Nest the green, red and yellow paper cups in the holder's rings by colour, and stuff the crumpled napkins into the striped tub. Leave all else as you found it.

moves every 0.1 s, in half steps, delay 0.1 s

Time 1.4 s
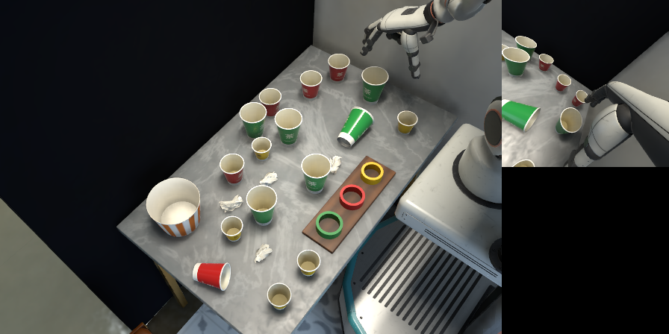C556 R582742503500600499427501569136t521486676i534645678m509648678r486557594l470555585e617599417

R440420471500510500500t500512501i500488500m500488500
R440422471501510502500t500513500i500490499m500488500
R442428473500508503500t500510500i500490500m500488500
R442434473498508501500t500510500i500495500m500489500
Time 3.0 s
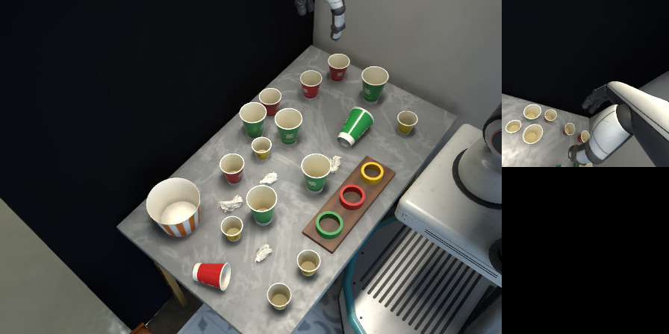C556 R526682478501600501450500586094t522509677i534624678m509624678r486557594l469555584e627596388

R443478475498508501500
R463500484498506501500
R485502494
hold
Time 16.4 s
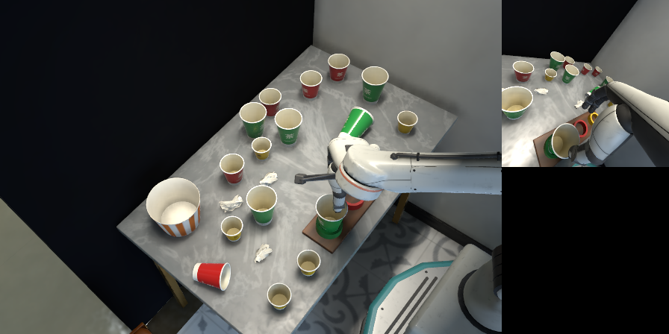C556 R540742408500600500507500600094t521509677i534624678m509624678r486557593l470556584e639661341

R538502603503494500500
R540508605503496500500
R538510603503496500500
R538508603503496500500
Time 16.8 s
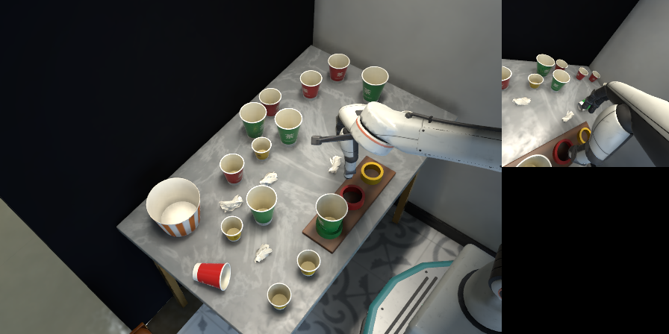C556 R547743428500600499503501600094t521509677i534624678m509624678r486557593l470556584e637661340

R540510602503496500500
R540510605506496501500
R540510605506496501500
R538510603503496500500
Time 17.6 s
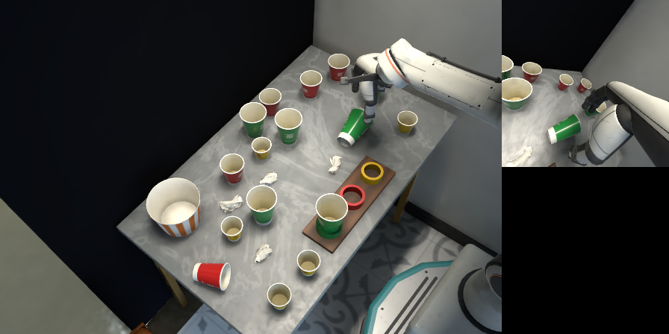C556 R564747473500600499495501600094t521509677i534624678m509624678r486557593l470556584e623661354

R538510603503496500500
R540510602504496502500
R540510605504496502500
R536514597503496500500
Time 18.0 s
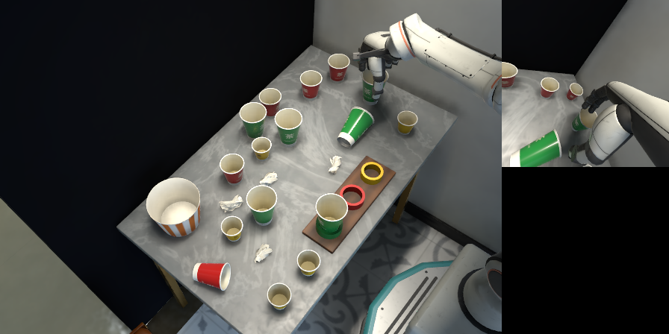C556 R572749495500600499491501600094t521509677i534624678m509624678r486557593l470556584e619664369

R527524574
R517530546503498500500
R507520521
hold
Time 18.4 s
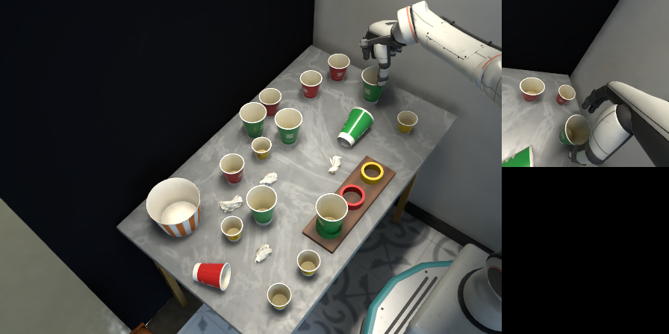C556 R576754507500600498489502599094t521509677i534624678m509624678r486557593l470556584e618668379

hold
hold
hold
hold
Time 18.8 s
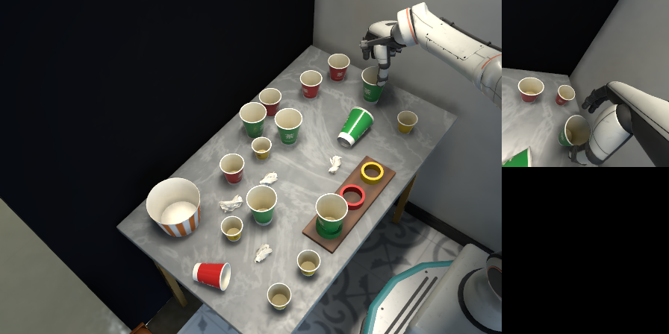C556 R576754507500600499489501599094t521509677i534624678m509624678r486557593l470556584e618668379

R499498496
hold
hold
hold
R500514497
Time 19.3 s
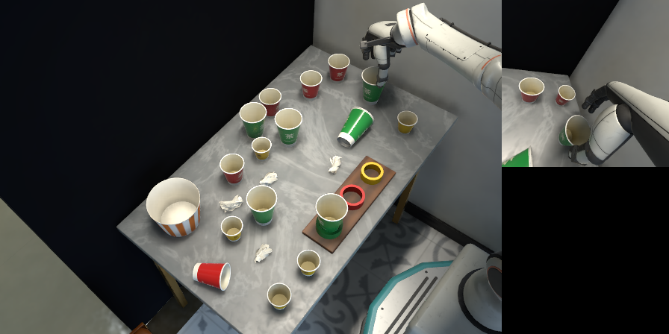C556 R576754507500600500489500599094t521509677i534624678m509624678r486557593l470556584e618668378

R502530496t500503500i500498500m500497500
R503536497t500509500i500492500m500492500
R503530497t500512500i500489500m500488500
R503516497t500512500i500489500m500488500
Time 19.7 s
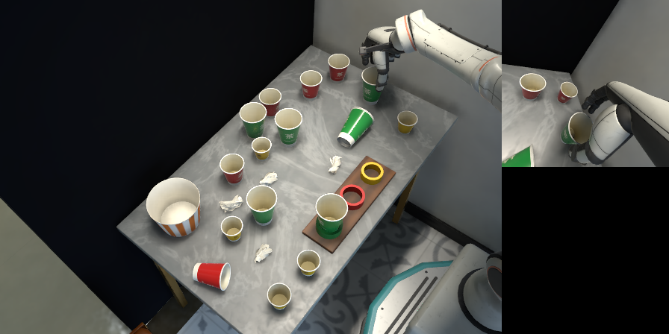C556 R576760506500600499489501599083t522514677i534619678m509619678r486557593l470556584e617668380

Rt500510500i500490500m500490500
R502498499t500501500i500499500m500499500r500500499l500500499
Rm500501500r500501498l500500498
R500494497r500501497l500500497
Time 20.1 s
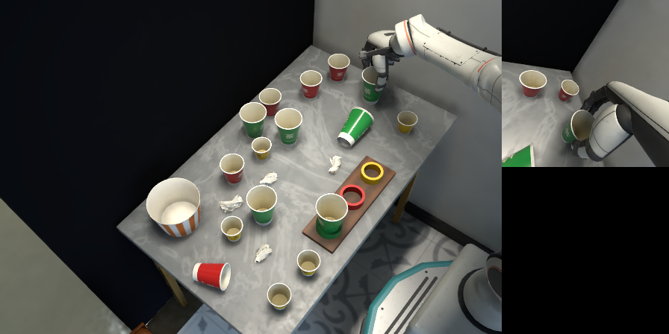C556 R576762506500600499489501599069t522521677i534610678m509611678r486557593l470556584e617668380

R495472488500502500500t500503500i499498500m500498500r500501497
R491444476500504500500l501500498
R488416463500508500500
R486406455500508500500r499500499
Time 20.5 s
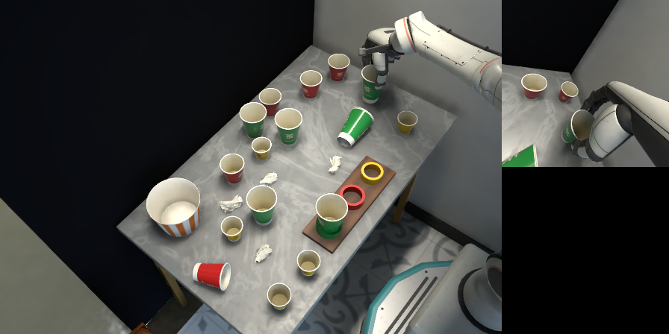C556 R575754503500600500492500600068t522521677i533610678m509611678r486558590l470556581e618666374

R479406440500508500500
R475418425499510498500
R469440412499510498500
R463458401497510500500
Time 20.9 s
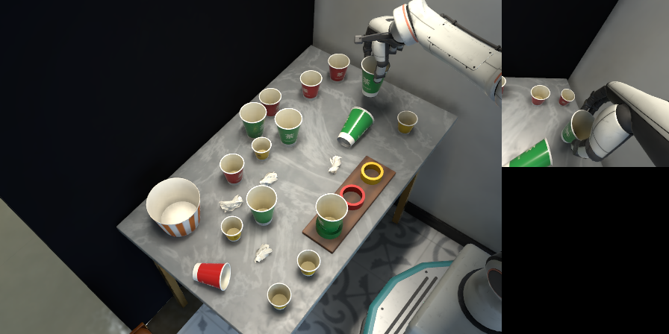C556 R570736490500600501499499600068t522521677i533610678m509611678r486558589l470556581e621662361

R460476395497510500500
R461488392497510500500
R462494391496508498500
R461494392496508498500
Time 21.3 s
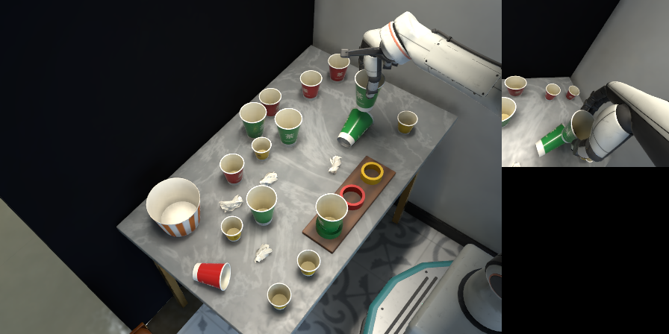C556 R562731467499600502507499600068t522521677i533610678m509611678r486558589l470556581e627660348

R461492392496508501500
R459494391496508501500
R461494392496508498500
R461494392496508498500
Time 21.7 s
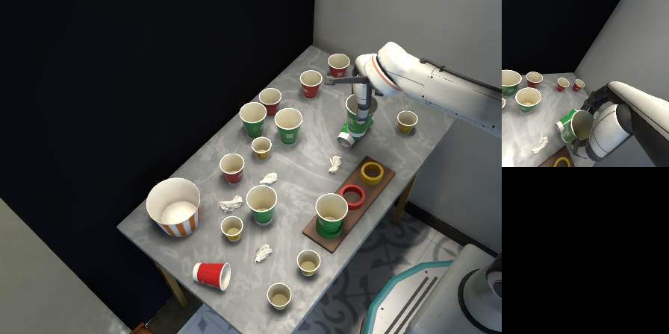C556 R553729444499600502514498599068t522522677i533610678m509611678r486558589l470556581e633660342

R461494392494508499500
R462494394494508499500
R460494395494510499500
R459494391494510499500t499503500i501499500m500498500
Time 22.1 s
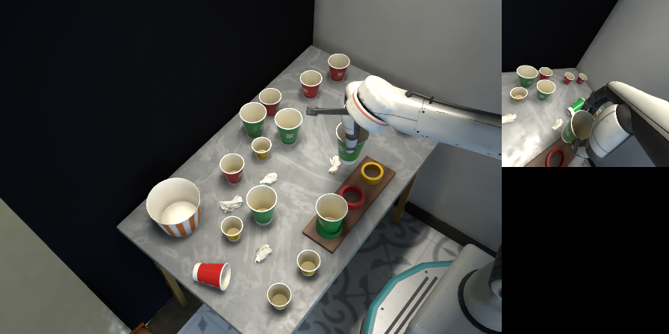C556 R544727419500600502522498598067t522522677i533610678m509611678r486558589l470556581e636661342

R459496391494508499500
R462500397496506498500
R468512417496506498500
R477522441494506499500
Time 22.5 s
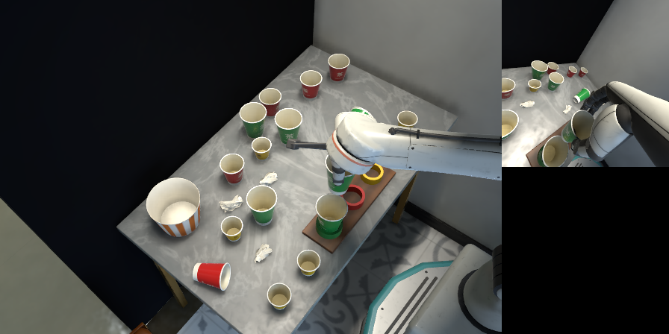C556 R536726399500600502527498596067t521522677i534610678m509610678r486558589l470556581e633660344

R489516468
hold
hold
R501500502
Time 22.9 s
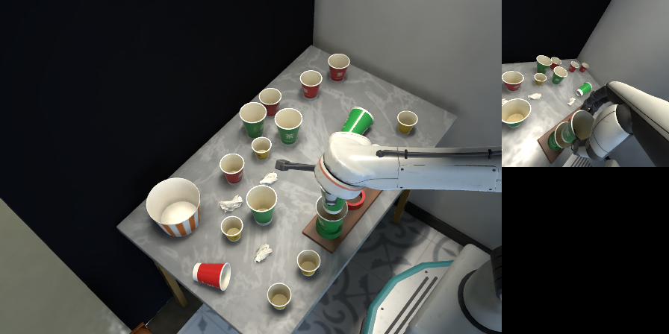C556 R534729393500600500529500596066t521522677i534610678m509610678r486558589l470556581e632660344

hold
Rt501502499i499499499m500498499
R501500502
R503500503
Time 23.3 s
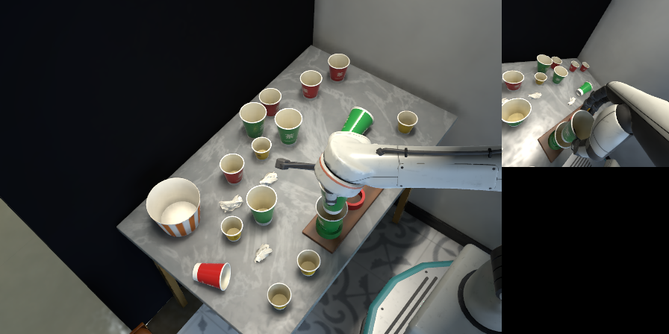C556 R534729393500600500529500596066t521522677i534609678m509610678r486558589l470556581e632660344

hold
hold
hold
R501526502502500499500
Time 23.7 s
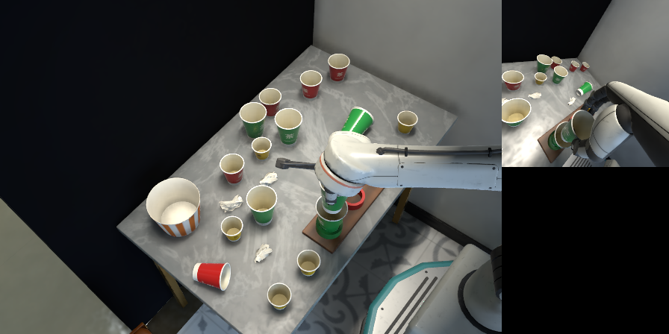C556 R534729394500600500529500596066t522522676i533609677m509610678r486558589l470556581e632660344

R500554500t500502500m500499500
R499576498503502497500t500501500
R498580501t500499500i500501500m500501500
R498574501503500497500t500498500i500502500m500502500
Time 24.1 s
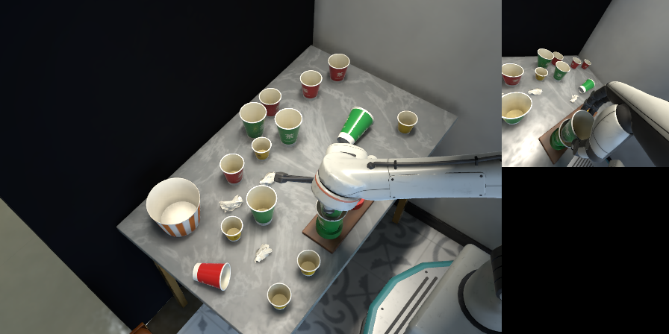C556 R534744394502600501530498595066t522522676i533609677m509610678r486558589l470556581e628660345

R500560500t500498500i500503500m500502500
R500532500t500497500i500503500m500503500
R502508499t500494500i500506500m500506500r500500501l500500501
Rt500489500i500511500m500511500r500500503l500500502
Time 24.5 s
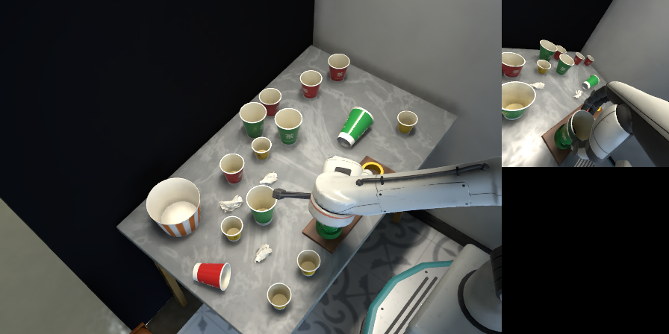C556 R533753394503600502529497596074t522518676i533613677m509614678r486558589l470556581e625660345

R503498500t500490500i500510500m500510500l500500503
Rr500500503
R501494502500498500500i500503500l501500502
R504474505498490501500
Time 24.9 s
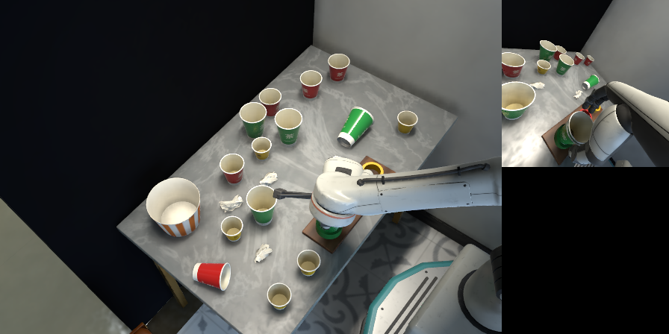C556 R534752394503600502529497596094t521509676i533623677m509624678r486558593l469556584e626660345

R506458513495480504500t500498500i500502500m500502500
R514454533492472506500t500498500i500503500m500503500
R522462555491468508500r500500501
R531478578491468508500
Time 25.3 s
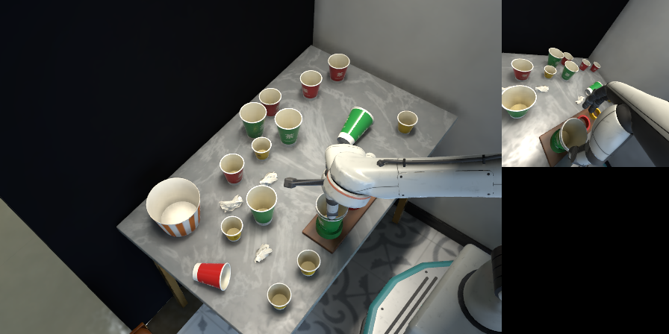C556 R536744400499600497510503599098t521507676i534626678m509626678r486558593l470556584e637661343

R536496594491468508500
R538508603494468508500
R538514603494468508500
R537516602494468508500
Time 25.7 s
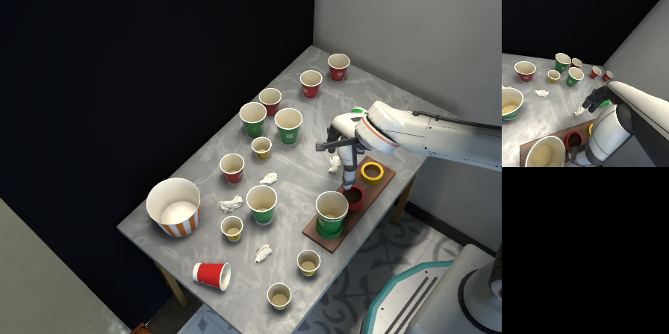C556 R543745420497599487484512598099t521507676i534627678m509627678r486558594l470556585e639661338

R538516603495470509500
R540518605496470508500
R537518602496472508500
R537518602495472507500
